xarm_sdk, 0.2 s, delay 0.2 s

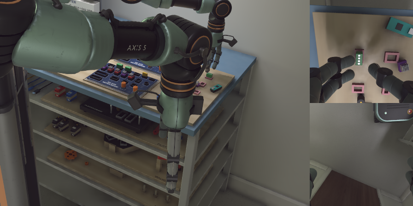R 329 -368 1069, 0 0 -100, 0 100 0, 126, tips 0 -75 146, 12 74 147, -12 74 147. L 522 406 847, 0 0 -100, -50 -86 1, 19, tips 0 19 145, 12 -17 146, -12 -17 147. Base. Camera 266 -969 1584, 4 83 -55, 100 0 6
right.set_servo_cartesian([329.4, -368.4, 1068.6, 179.9, -0.1, 180.0])
right.set_gripper_position(850)
right.move_thumb(0.0, -74.9, 145.6)
right.move_index(11.5, 73.6, 146.7)
right.move_middle(-11.5, 73.6, 146.7)
left.set_servo_cartesian([521.7, 405.8, 847.2, 179.7, 0.0, -30.3])
left.set_gripper_position(126)
left.move_thumb(0.0, 18.6, 145.3)
left.move_index(11.5, -17.2, 146.1)
left.move_middle(-11.5, -17.2, 146.8)
base.move(0.0, 0.0, 0.0)

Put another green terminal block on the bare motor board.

right.set_servo_cartesian([328.5, -368.6, 1068.6, 179.9, -0.1, 180.0])
left.set_servo_cartesian([525.9, 408.2, 837.1, 179.8, 0.0, -29.9])
left.set_gripper_position(130)
left.move_thumb(0.0, 18.7, 145.3)
left.move_index(11.5, -16.4, 146.1)
left.move_middle(-11.5, -16.7, 146.8)
